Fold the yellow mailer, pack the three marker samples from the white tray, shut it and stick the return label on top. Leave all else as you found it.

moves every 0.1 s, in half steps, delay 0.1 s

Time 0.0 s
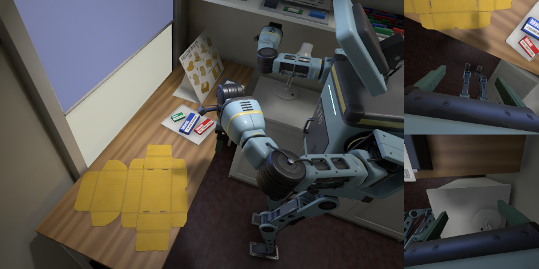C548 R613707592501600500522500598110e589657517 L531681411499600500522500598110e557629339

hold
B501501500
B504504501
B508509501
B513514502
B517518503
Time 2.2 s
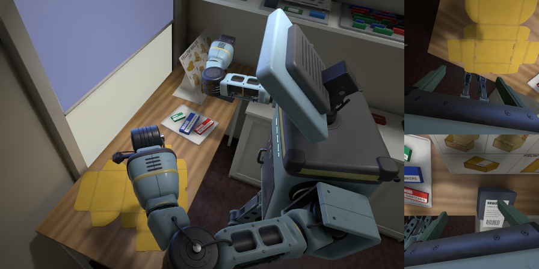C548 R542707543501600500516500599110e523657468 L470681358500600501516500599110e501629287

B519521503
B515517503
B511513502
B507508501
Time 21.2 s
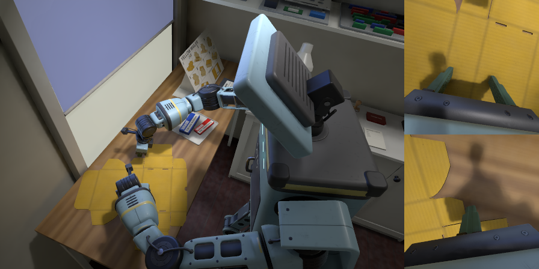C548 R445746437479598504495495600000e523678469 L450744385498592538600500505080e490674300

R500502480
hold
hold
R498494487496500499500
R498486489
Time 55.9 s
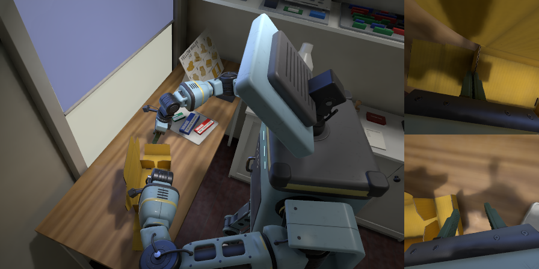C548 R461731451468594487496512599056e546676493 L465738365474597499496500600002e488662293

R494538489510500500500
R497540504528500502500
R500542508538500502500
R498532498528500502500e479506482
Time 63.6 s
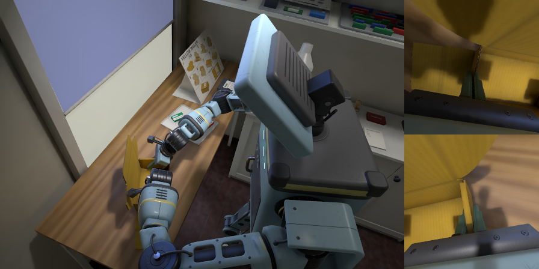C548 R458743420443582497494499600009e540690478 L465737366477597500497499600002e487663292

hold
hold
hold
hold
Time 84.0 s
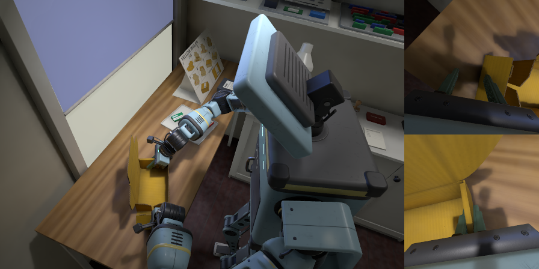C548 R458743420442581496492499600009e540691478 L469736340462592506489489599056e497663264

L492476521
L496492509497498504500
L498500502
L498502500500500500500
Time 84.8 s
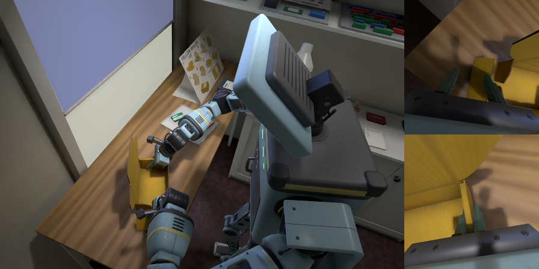C548 R458743420442581496492500600009e540691478 L468728345460591502490493599056e493660269

L503518507502500490474
L503540507
L499542506500500500460
L499530504500500500466
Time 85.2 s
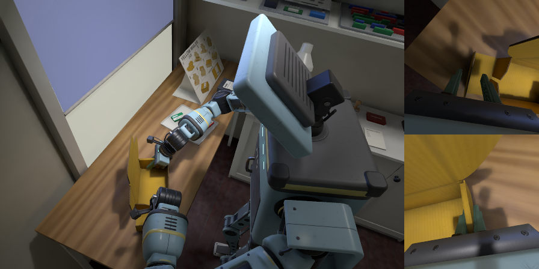C548 R458743420442581496492500600009e540691478 L469729346469595505490492599034e493660269

hold
hold
L497500504502500500500
hold
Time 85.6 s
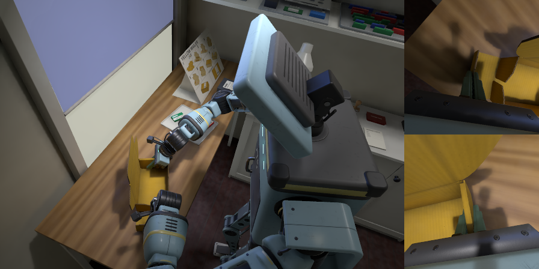C548 R458743420442581496492499600009e540691478 L469733346469595504490492599002e494662269

L497498505
L498488510494498499500
L497476516486498499500e480478537
L495466524480498498500
L494460529478500498500
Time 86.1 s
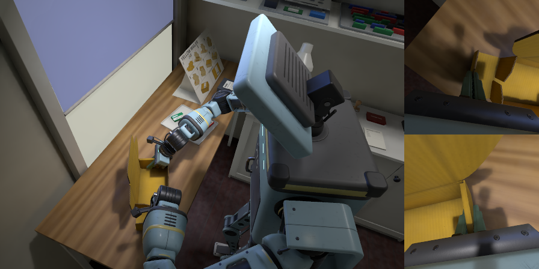C548 R458743420442581496492499600009e540691478 L469731347469595498490499599002e492660273

L494460540476500497500
L493462547474498499500
L492466551474498499500
L491474553478500498500
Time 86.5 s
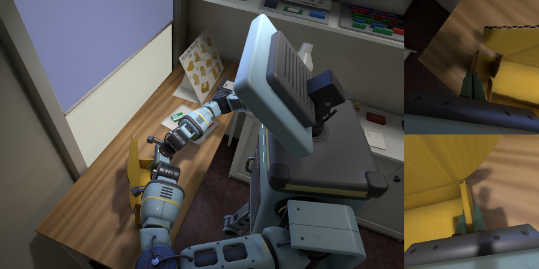C548 R458743420442581496492499600009e540691478 L468722353471593477490521597002e486655291

L493482547482500498500
L492490539488500500500
L495498524496500501500
L496504511
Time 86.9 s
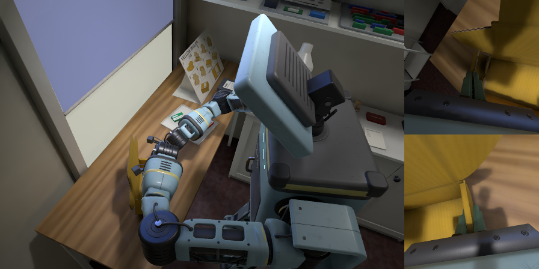C548 R458743420442581496492499600009e540691478 L468717362474588460491539592002e485653308

hold
hold
L496502507505500503532
L497496504508500502540
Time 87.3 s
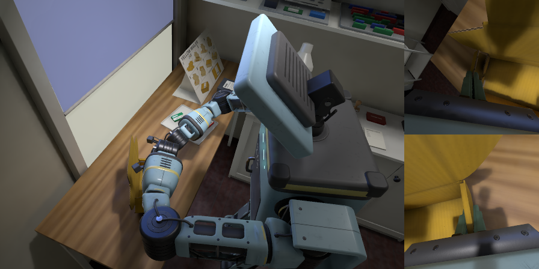C548 R458743420442581496492499600009e540691478 L468717362474588460491539591002e485653309

L501472474522500504540e494478429
L504450438538500505536e500466365
L507464405540498504500e517482330
L508496389536498503500e541502327
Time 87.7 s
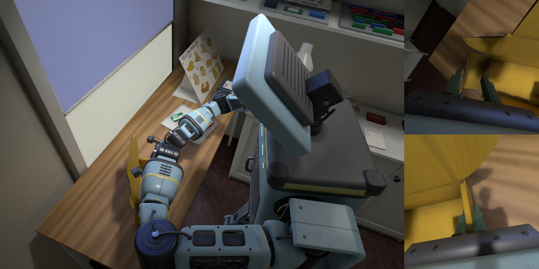C548 R458743420442581496492500600009e540691478 L468712357471592473490525596049e485649295

L510534400528500502500e552520349
L506556420522500502500e553530386
L502582458e531540447
L500600490500500500500e508548502
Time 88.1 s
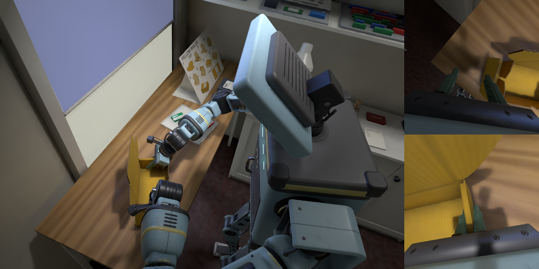C548 R458743420442581496492499600009e540691478 L470716336469595495489502599056e495652263

L496606509494500499500e496552528
L498600510494500499500e496552532
L499562504
L500522502
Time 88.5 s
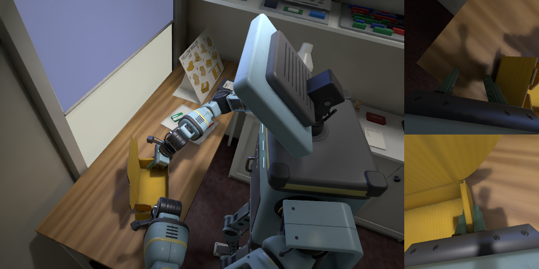C548 R458743420442581496492500600009e540691478 L470738335470595493489504599056e496663266

hold
hold
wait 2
L496500499
L494498501
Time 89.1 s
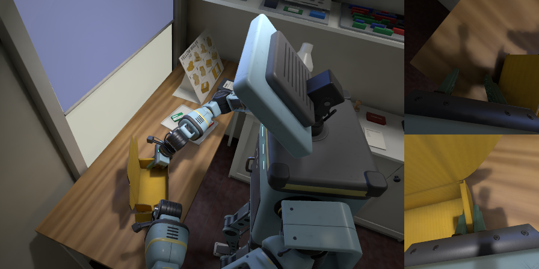C548 R458743420442581496492500600009e540691478 L470741335469595493489504599056e496664267

L496498501
hold
hold
L493472505526502503504
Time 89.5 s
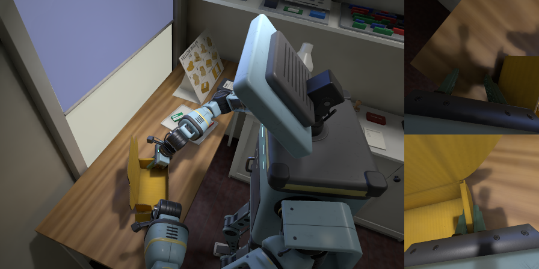C548 R458743420442581496492500600009e540691478 L470740335469595493489504599056e495664267

L488440510551502508528
L487418524561500510500
L492418541559500510533e543482437
L491442555555498509500e530500461
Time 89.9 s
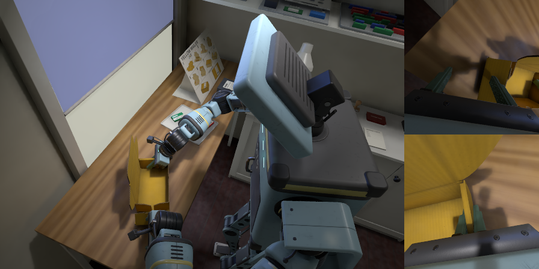C548 R458743420442581496492499600009e540691478 L468727339464589526491469595091e503661253

L489478563549498510500e520524484
L491524557531498506500
L492552549515498505500
L493560546
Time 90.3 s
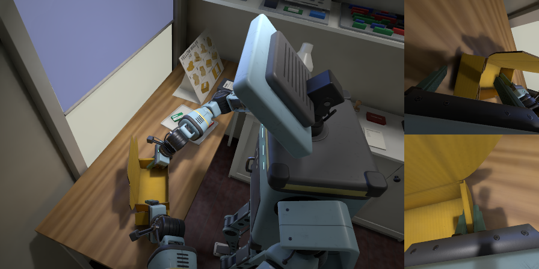C548 R458743420442581496492499600009e540691478 L466725351459576550492442581104e507665250

L494550540
L495526538502498502500
L495500538503496505500
L492478539505494507500
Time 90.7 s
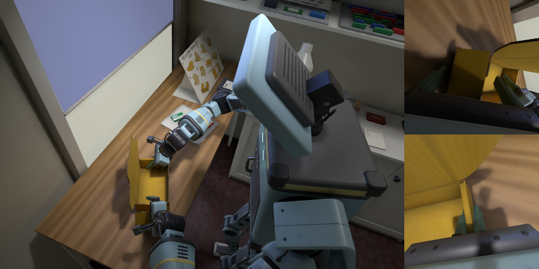C548 R458743420442581496492500600009e540691478 L465733360456574551493440580104e505674257

L490464539508492510500e487508524
L490462541510492512500
L488468538511490515500
L489474536513490515500
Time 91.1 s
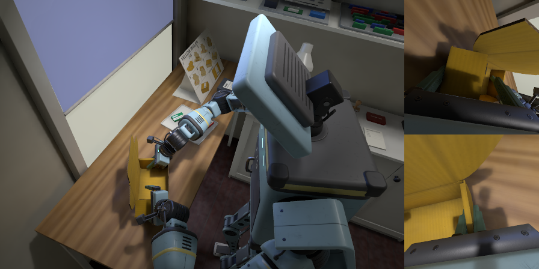C548 R458743420442581496492500600009e540691479 L464725368448567553493435576104e502677263

L490482531512490513500
L492490519509494508500
hold
hold
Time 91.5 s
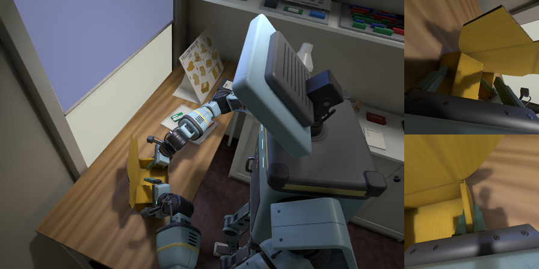C548 R458743420442581495492500600009e540691479 L462722373440559554494429570104e503682267

hold
L499508496500498502492
L498514489499498504474
L498516487
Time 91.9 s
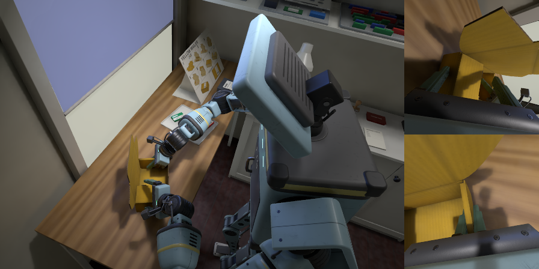C548 R458743420442581496492500600009e540691479 L462723372439559553494429571089e503683267

L498512489500500502489
L497510493
L498506500494500499500
L497508504480500498500
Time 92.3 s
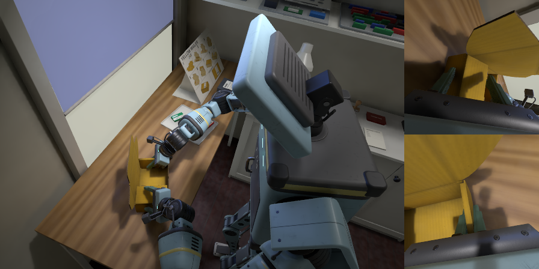C548 R458743420442581496492500600009e540691479 L462725370438558552495430571071e505684265

L497512505464500497495e462474546
L496516507452500497500e452468566
L496520509444500495494e453470584
L499528504438500494500e459476594
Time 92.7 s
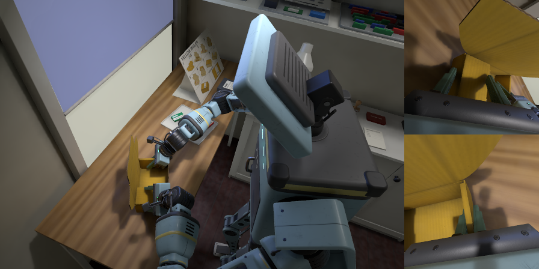C548 R458743420442581496492499600009e540691478 L462727371439570537494448585066e498679274

L498530498436500493490e469480596
L500534492446500495500e480490582
L500534490458500496488
L499528484472500496500
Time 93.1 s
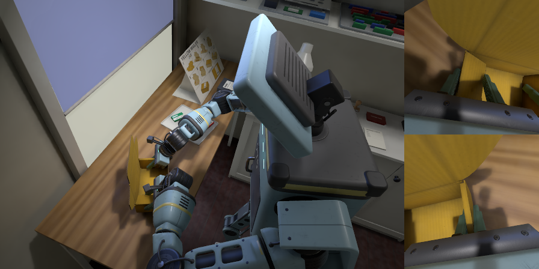C548 R458743420442581496492499600009e540691478 L462734370442581501492493599043e492675292

L499518484484500499487
L499522484496498499500
L499530485506498499490
L499536485504500499494
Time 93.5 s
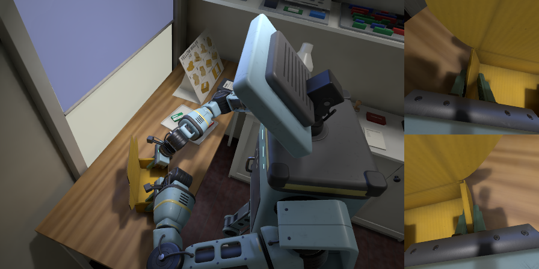C548 R458743420442581496492499600009e540691478 L462737368442582494492501600022e491676296

L500536492
L499528496
L499530496
hold
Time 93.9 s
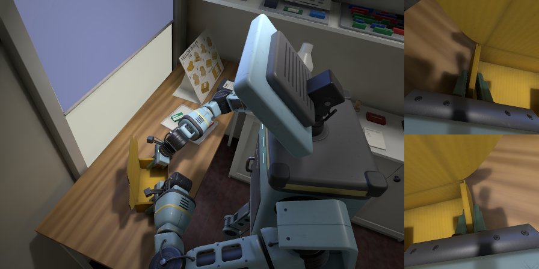C548 R458743420442581496492499600009e540691478 L463741367443582496492500600020e493678294

hold
hold
L495510495
L495500495499498506497e498496500
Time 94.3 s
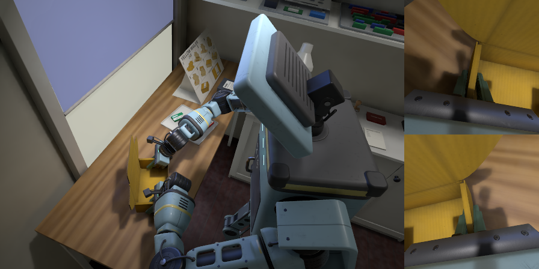C548 R458743420442581496492500600009e540691478 L463742367445583496492500600020e493679294

L495500495
L495502497499500504497
L496504497
L496504497500500502497
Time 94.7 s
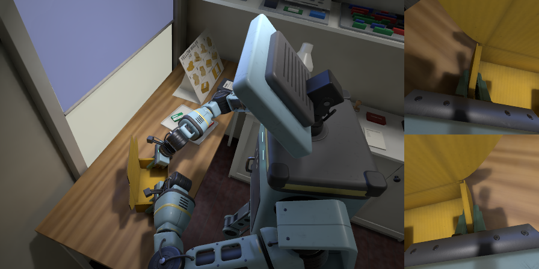C548 R458743420442581496492500600009e540691478 L463741367444583495492500600015e492678294

hold
L496506499500502502497
hold
L496506501500500502497
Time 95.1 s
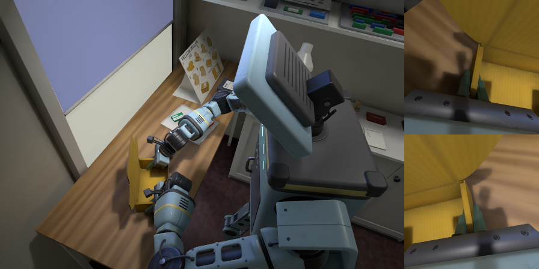C548 R458743420442581496492499600009e540691478 L463741366443582495492500600009e492678294

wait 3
L496508501
L496516501
L498524502
L498526502
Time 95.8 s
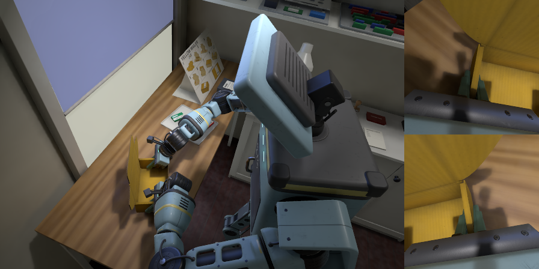C548 R458743420442581496492499600009e540691478 L463741366443582495491500600009e492678294

R500522498498500500527 L498526502500502502527
hold
L496522499
R500518502
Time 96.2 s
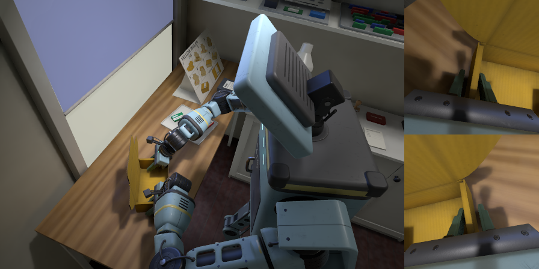C548 R458743419443582495492500600035e540691478 L463742367444583496492500600036e493678294

hold
hold
R493524513523500507500e490504488 L497520485475498503500
R489526524543500509500 L496522477457500502500
R490526520533500507500 L498522481465500503500
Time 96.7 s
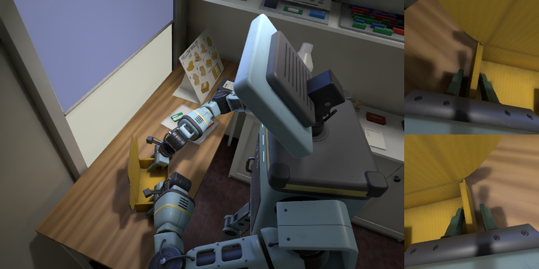C548 R458743420443582501492494600036e538690477 L463742366445583491492506600036e492678296

L496522491
hold
R491524502497500505497 L496520497499498504497
R493512493479500504500 L495510507519498506500e502504480
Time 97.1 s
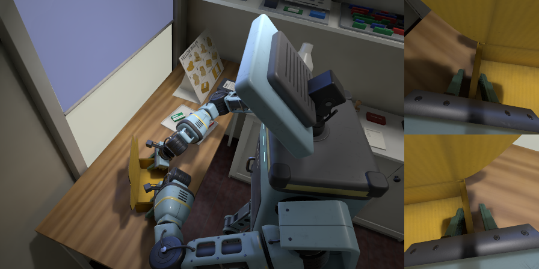C548 R458743422443581512492480598036e536690475 L463742364446582480493519598036e492677300

R493500484461500502497 L493496515537498509497e504502458
R492496488471500502500 L493492513527498509500
R495498495489500504500 L495496505511500506500
hold
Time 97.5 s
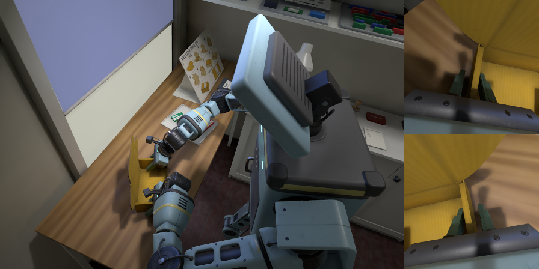C548 R457743420443582496492499600030e539690479 L462741366444583494492501600030e492678294

hold
hold
hold
hold
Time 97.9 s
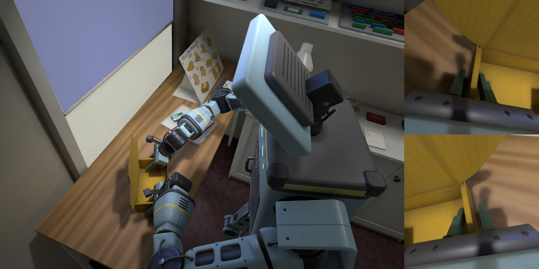C548 R457742420442581496492500600030e540690479 L462741366442582496492500600030e492677294

hold
R502506500 L504506501
R504508499 L506508499
hold
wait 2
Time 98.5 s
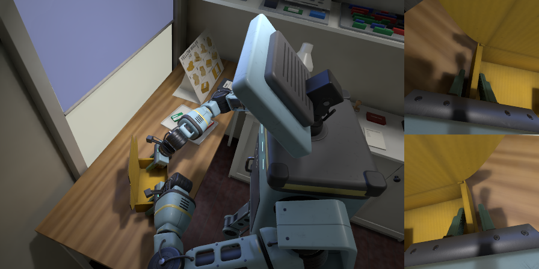C548 R457743420442581496492500600030e540690479 L463741366442582496492500600030e492678294

R498508500500496500497 L502506500500496500497
R494510499500494500500 L504508499500492500500
R494510501500496500497
L504508501498498500497
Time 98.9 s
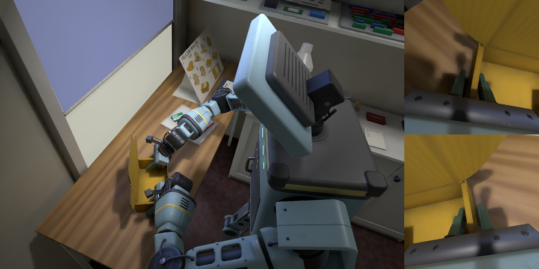C548 R457743419443582494489500599024e539690479 L463741366443582494489499599027e493678294

R496510501500500502497
L502506502500500500497
R498508502500500502497
L500506500500500502497
